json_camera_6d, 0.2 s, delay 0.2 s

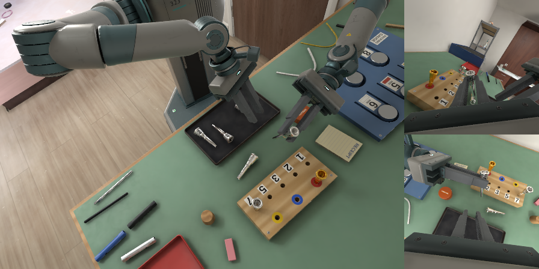R 148 -58 721, 51 62 60, -58 76 -29, 24. L 218 -2 659, -63 77 -15, -75 -64 -14, 20. Camera 735, -17 -48 -86
{"right": {"position": [0.148, -0.058, 0.721], "rotation": [0.636, 0.196, -0.747, -0.580, 0.759, -0.295], "gripper": 0.024}, "left": {"position": [0.218, -0.002, 0.659], "rotation": [0.204, -0.021, -0.979, -0.753, -0.643, -0.143], "gripper": 0.020}}

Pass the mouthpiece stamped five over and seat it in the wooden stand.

{"right": {"position": [0.094, -0.055, 0.755], "rotation": [0.685, 0.444, -0.578, -0.663, 0.709, -0.240], "gripper": 0.024}, "left": {"position": [0.192, 0.059, 0.638], "rotation": [0.014, -0.166, -0.986, -0.904, -0.424, 0.059], "gripper": 0.000}}
